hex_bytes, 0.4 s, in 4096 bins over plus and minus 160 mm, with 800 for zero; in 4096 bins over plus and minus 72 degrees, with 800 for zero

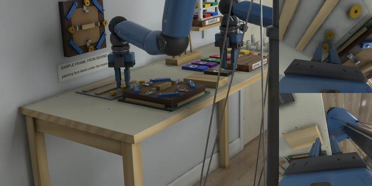R 316 415 1723, 0 100 0, 77 0 -64, 32. L -89 464 1716, 0 100 0, 98 0 -19, 23. Base. Camera 500, -2 28 96, 100 6 0

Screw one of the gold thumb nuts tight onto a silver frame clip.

800800800800800800A8D7C8913601804804741FFF800800800
